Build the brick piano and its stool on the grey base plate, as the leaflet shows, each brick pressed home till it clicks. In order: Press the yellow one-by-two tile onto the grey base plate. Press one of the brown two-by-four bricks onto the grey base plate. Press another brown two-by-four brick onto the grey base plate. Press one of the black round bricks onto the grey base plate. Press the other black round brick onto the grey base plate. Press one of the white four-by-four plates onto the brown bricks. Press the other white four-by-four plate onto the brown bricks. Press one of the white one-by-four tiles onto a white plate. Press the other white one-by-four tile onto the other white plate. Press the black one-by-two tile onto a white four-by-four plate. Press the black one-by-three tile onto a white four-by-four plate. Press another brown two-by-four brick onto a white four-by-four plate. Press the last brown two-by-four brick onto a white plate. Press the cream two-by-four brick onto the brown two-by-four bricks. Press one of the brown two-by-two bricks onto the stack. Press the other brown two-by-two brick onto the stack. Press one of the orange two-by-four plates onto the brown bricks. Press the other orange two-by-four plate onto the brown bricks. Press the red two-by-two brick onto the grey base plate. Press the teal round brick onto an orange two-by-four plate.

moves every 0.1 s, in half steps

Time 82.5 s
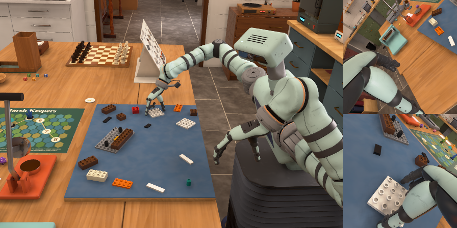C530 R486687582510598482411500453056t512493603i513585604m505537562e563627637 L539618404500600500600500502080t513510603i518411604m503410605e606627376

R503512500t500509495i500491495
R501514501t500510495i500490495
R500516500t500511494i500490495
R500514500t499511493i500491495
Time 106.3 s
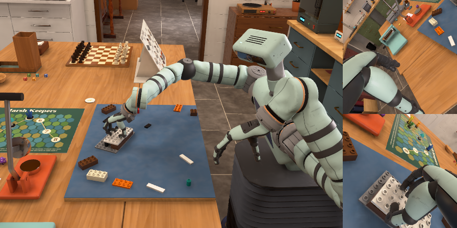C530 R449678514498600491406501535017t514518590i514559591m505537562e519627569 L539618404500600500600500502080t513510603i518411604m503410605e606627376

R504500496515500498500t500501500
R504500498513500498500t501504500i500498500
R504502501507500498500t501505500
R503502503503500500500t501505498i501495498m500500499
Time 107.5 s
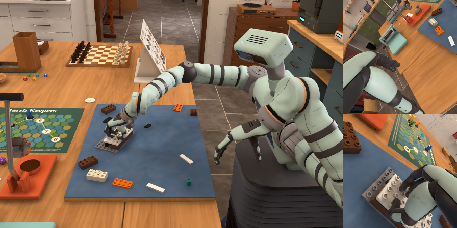C530 R449681513499600500406499535009t514524589i515555590m505537563e519629563 L540618404500600500600500502080t513510603i518411604m503410605e606627376

R500522503i499503503
R500522503t500497503
R500526503
R500530503t500497504i499504504e500510494
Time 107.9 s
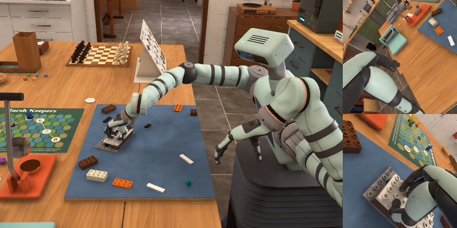C530 R449682513499600500406499535009t514524589i515555590m505537563e519630563 L540618404500600500600500502080t513510603i518411604m503410605e606627376

R500532503t500497504
hold
Rt500496505i499505505
R500522503
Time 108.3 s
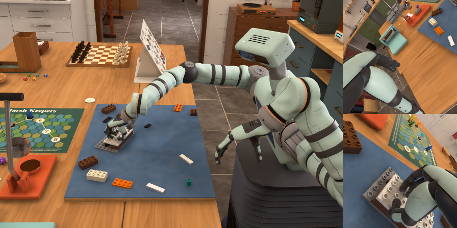C530 R449682513499600500406499535009t514524589i515555590m505537563e519629563 L540618404500600500600500502080t513510603i518411604m503410605e606627376

R500510503t500495505
R500502503t500494505i498506505
R503494503
R504484501
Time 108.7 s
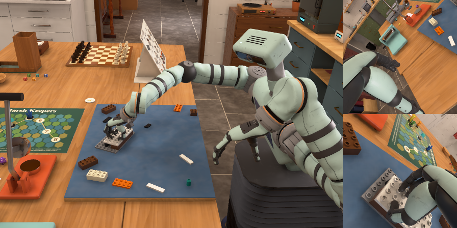C530 R449681513500600500406500535014t514521593i514558594m505537563e519628563 L539619404500600500600500502080t513510603i518411604m503410605e605627376

R504478501i499505503
Rt500501499i500501500
R506490502t500503497i501496497
Rt500504497
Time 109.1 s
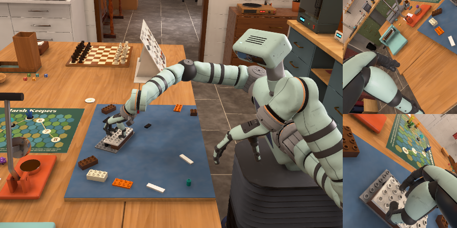C530 R449678513499600500406499535014t514521592i514558593m505537563e519627563 L539618404500600500600500502080t513510603i518411604m503410605e606627376

hold
Ri500499499
Ri500499499
hold
R502500504
hold
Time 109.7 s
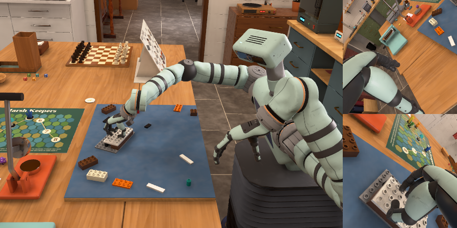C530 R449678513500600500406500535011t514523591i514556591m505537563e519627564 L539618404500600500600500502080t513510603i518411604m503410605e606627376

hold
hold
R507478501500498500500t500497500i500503500
R515460498500496500500
R541458491500484500500
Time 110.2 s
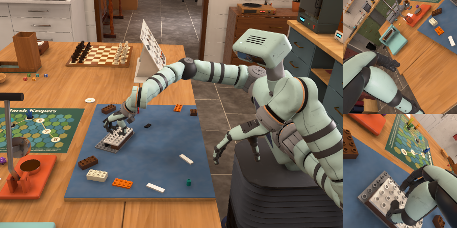C530 R450674513500600500406499533014t514521591i514558591m505537563e519624565 L539618404500600500600500502080t513510603i518411604m503410605e606627376

R566466483500472500500
R578474481500466500500
R582482480500464497500
R584486478500464497500e508482534
